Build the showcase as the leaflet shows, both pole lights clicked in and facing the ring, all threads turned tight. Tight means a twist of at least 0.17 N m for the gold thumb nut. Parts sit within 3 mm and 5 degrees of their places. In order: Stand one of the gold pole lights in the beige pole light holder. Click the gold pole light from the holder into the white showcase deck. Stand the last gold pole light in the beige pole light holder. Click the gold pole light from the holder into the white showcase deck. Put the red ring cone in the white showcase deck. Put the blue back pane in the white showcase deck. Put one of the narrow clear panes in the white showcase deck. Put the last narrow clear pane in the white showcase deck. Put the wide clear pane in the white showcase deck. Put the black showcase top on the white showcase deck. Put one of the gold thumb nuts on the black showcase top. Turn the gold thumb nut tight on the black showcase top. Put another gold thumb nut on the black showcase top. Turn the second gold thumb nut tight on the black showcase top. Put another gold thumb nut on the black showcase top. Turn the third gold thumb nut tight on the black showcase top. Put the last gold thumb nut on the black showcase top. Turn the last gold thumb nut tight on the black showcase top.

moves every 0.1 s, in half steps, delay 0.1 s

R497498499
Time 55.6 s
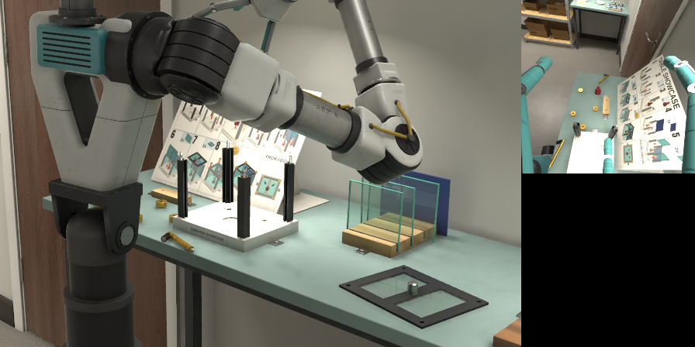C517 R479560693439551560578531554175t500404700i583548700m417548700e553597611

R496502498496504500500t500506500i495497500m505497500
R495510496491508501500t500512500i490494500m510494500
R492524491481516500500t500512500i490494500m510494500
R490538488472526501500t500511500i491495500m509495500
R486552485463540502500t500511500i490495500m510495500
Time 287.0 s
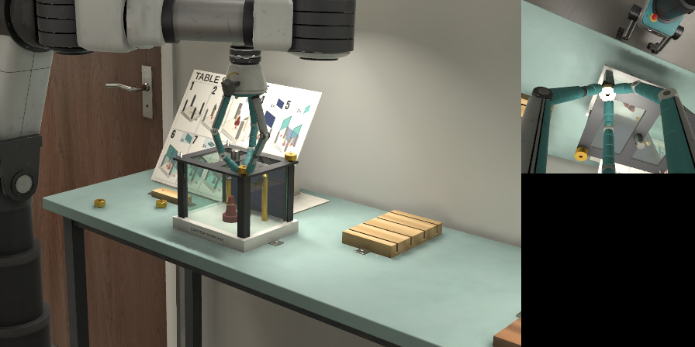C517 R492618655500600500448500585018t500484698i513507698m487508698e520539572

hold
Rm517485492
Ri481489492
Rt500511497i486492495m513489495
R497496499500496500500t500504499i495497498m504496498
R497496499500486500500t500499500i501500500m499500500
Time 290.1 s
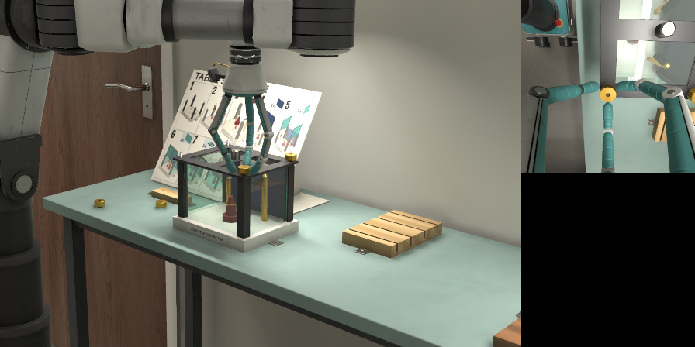C517 R492618655500600500585500552031t500478699i519511700m481511699e520538571

R497498499500364500500e500496496
R497498502500364500500
R497496502500372500500
R496498500500410500500
R497498499500454500500
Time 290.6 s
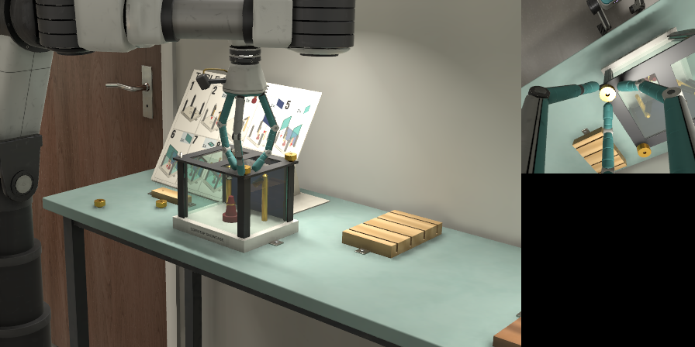C517 R492618655500600500506500600031t500478699i519511700m481511699e520537571

hold
hold
hold
R497498499500502500500t500502500i497498500m502499500
R497498499500504500500t500505500i495497500m504498500
R497498499500506500500m504498500
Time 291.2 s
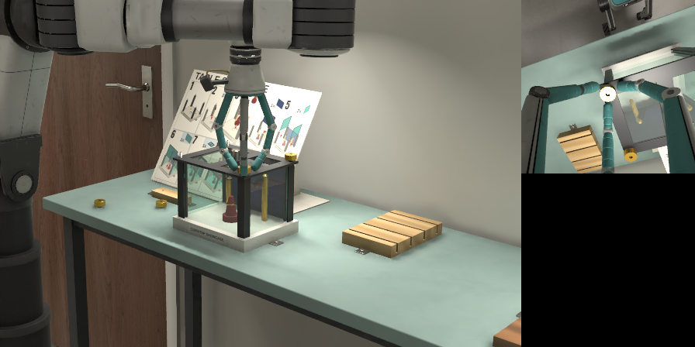C517 R492618655500600500501500600029t500479699i518510700m482510699e520537571

R496498500500512500500t500504500i497498500m504498500
R496496500500530500500t500504498i493496497m506497498
R496498500500552500500t500509497i487493495m511494496
R497498499499586498500t500511496i484492494m514491494e500498496
R497496499499614498500t500511496i483492494m515490494
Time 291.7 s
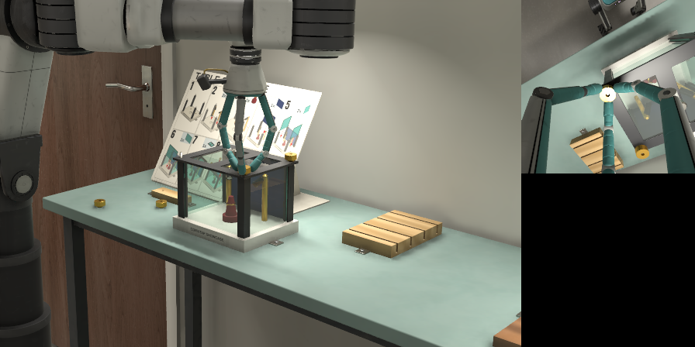C517 R492618655500600500530500595019t500484698i514507699m486509699e520538571

R497496499499632498500m514490494
R497496499500638500500
R497496499500640500500i483493494e499498491
R497496499500640500500t500510497
R497496499500642500500t500511496i481493493m515489493
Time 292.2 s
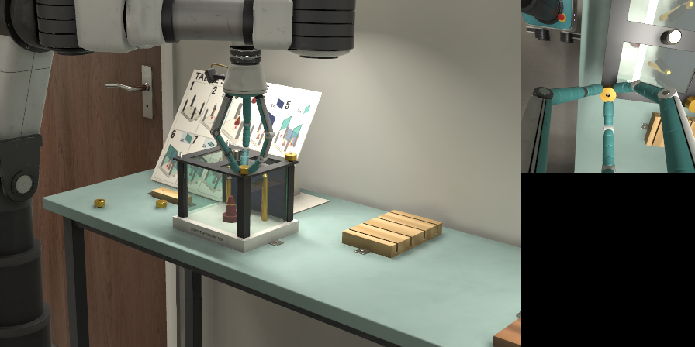C517 R492618655500600500597500524018t500485698i514507699m486509699e520537571

R497496499499642498500t500513496i479492492m518487492
R497496499499642498500e500498493
R496496500499640498500t500514495i478491491m519487491
R497496499500640500500t500515495i477491491m520486491
R494496499500640500500t500512497i481493493m517488493
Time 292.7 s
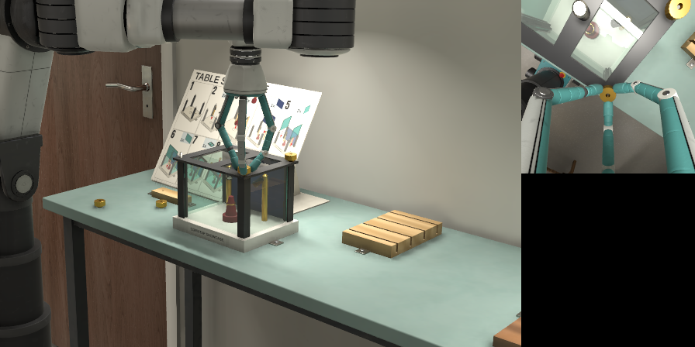C517 R492618655500600500575500434018t500485698i513507699m486508699e520538571

R494496499500642500500t500509497i483494494m514490494e499498491
R494496499499640498500
R496496500499640498500t500512496i481493493m517488493
R496498500499640498500t500514495i478492491m519487491
R496496500500642500500t500516494i476490490m522486490
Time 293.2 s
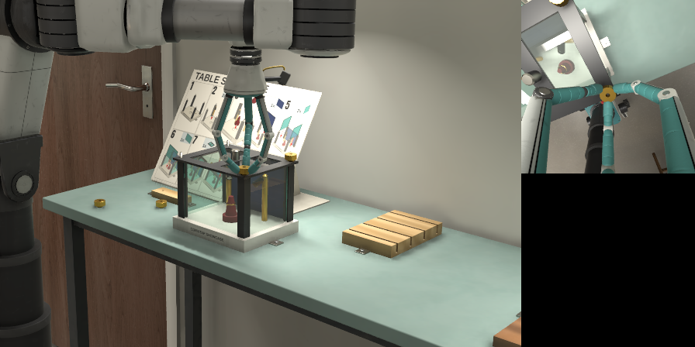C517 R492618655500600500468500405018t500485698i513507699m486508699e520538571

R496496500500642500500t500515495e499498491
R496496500500642500500m522485490
R494496502499640498500
R494496502499640498500t500509498i483495494m514489494
R497496502500640500500t500511497i480494493m517488493
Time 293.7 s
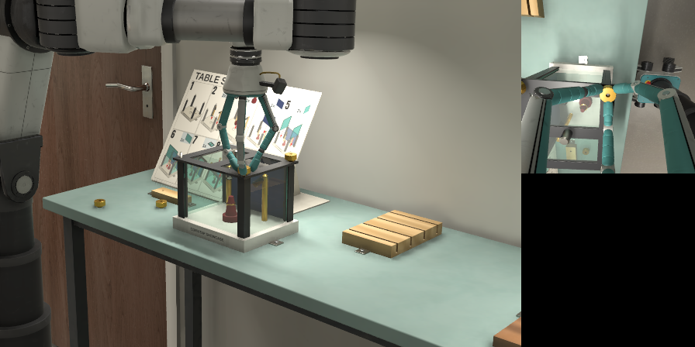C517 R492618654500600500402500482018t500485698i513507699m486508699e520538571

R497496502500642500500t500514495i478492491m519487491e499498491
R497498502500642500500t500516494i476491490m522486490
R497498502499642498500
R497496502499632498500
R497496502500592500500t500515495
